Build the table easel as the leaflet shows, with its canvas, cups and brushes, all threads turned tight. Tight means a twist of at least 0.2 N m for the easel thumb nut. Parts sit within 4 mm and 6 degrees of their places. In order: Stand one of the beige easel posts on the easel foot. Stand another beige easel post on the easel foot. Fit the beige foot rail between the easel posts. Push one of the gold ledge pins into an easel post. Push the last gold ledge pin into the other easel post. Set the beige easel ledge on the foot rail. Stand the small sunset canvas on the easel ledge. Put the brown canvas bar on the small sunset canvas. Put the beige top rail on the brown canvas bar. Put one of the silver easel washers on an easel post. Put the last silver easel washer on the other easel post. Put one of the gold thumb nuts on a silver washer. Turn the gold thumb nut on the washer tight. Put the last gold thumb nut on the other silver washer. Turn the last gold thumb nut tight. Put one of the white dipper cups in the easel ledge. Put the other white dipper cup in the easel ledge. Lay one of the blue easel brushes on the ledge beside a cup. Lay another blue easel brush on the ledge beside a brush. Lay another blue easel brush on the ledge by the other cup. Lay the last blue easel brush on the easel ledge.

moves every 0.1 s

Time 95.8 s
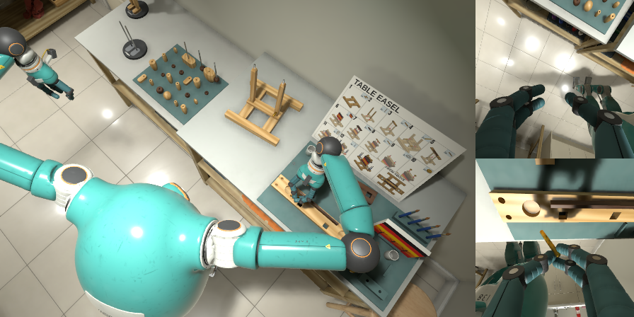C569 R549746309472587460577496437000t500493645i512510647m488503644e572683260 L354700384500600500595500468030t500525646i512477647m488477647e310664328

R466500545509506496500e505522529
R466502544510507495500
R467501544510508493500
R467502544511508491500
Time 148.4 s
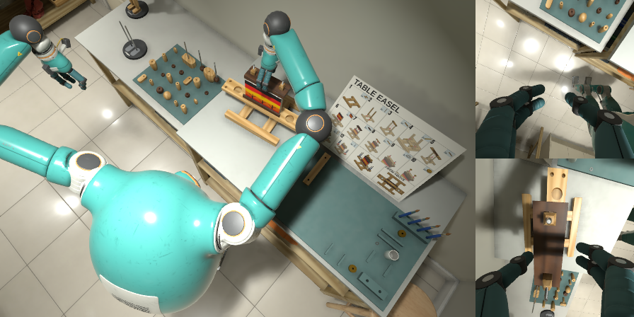C569 R528711403495600500456497410065t500458645i512541647m488541647e551670335 L362700395501600500595499467030t500525646i512477647m488477647e319664338

R507493456500475508500
R511498453501474508500
R516505453501474507500
R521511455502474505500
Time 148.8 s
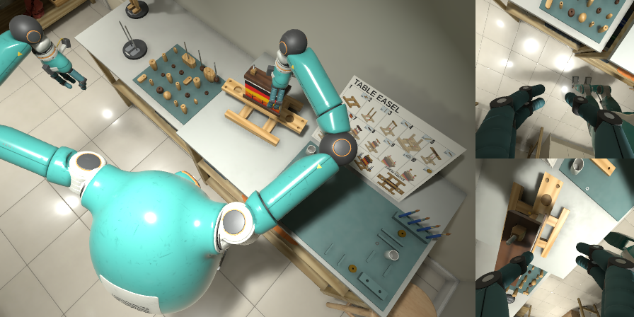C569 R532709384485599498493497400066t500458645i512541647m488541647e566672319 L363700395501600500595499467030t500525646i512477647m488477647e319664338

R526518458502476503500e526508455
R529523461503477502500e522507455
R530527466503479501500e518509458
R531529469502481499500e514508460
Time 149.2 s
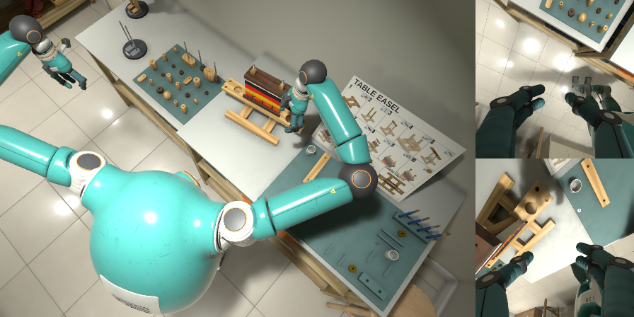C569 R544719367483598498527503404066t500458645i512541647m488541647e576676300 L363700394501600500595499468030t500525646i512477647m488477647e319664338

R532531472502483498500e510505463
R533533474502485497500
R532533476503486496500
R532535477502486496500
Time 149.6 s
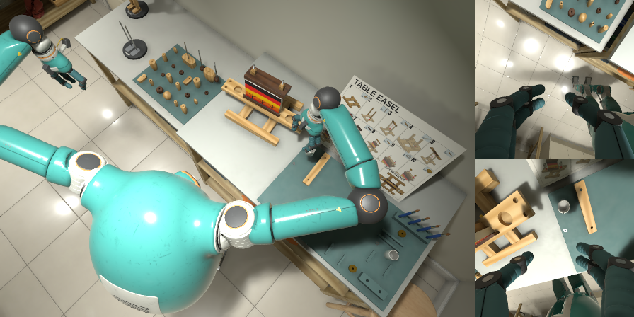C569 R558732355488599498549504413066t500458645i512541647m488541647e579678284 L363700395501600500595499468030t500525646i512477647m488477647e319664338

R532536477502486495500
R531536478502487495500
R530535480501488495500
R527535482501488495500
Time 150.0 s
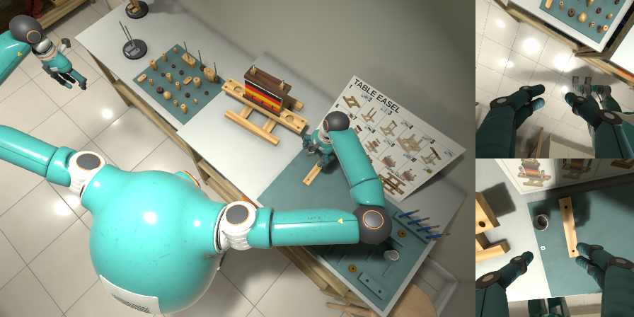C569 R571748345496600499565502424066t500458645i512541647m488541647e580678274 L363700394501600500595499468030t500525646i512477647m488477647e319664338

R521529486501488495500
R514523491501490497500
R508518496500494498500
R503515499500497499500
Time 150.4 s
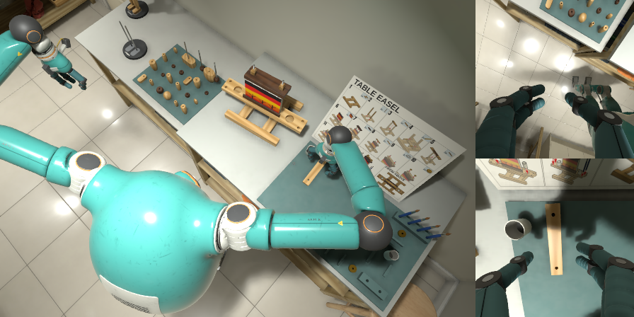C569 R578758341501600499575499434066t500458645i512541647m488541647e580679271 L363700394501600500595500468030t500525646i512477647m488477647e319664338

R500509500
hold
hold
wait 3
R500499500
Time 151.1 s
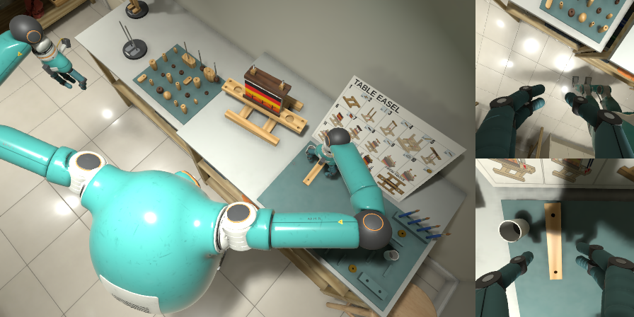C569 R579761341501600499576498435066t500458645i512541647m488541647e580680271 L363700395501600500595500467030t500525646i512477647m488477647e319664338

hold
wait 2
Rt500508500i500492500m500492500
Rt500512500i500488500m500488500
Rt500512500i500488500m500488500
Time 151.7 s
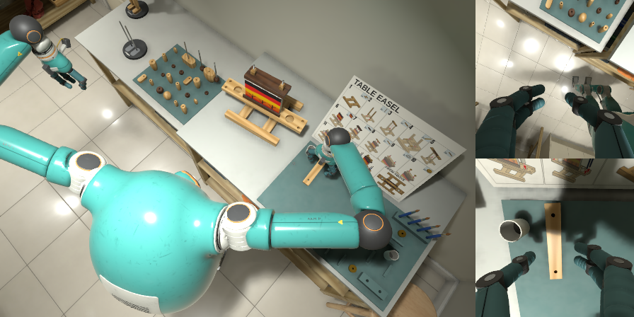C569 R579761341501600499576499435055t500464646i512536647m488535647e580680271 L363700395501600500595500467030t500525646i512477647m488477647e319664338

Rt500504499i500497499m500497499
Rt500513497i500490498m500490498
Rt500503500i500498500m500497500
Rt500511498i500491499m500490499
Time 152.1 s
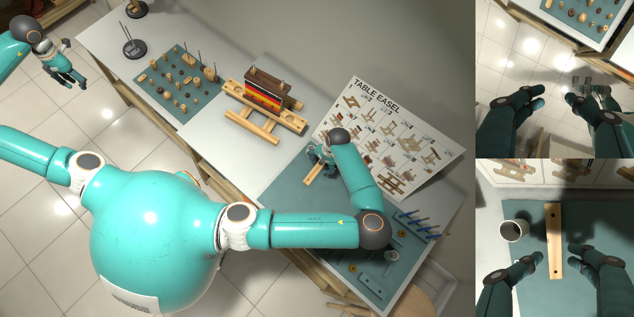C569 R579761341501600499576498435037t500474644i512528646m488527646e580680271 L363700395501600500595500467030t500525646i512477647m488477647e319664338

Rt500498501i500501501m500501501
Rt500497501
hold
hold
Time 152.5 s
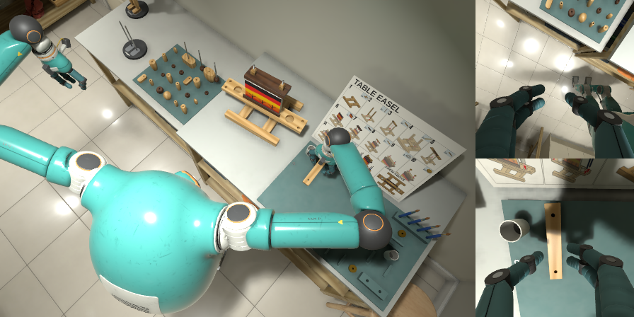C569 R579761341501600499576498435035t500474645i512526646m488526647e580680271 L363700395501600500595500467030t500525646i512477647m488477647e319664338

hold
R500507500t500499500
R500514500500501501500
R500516500
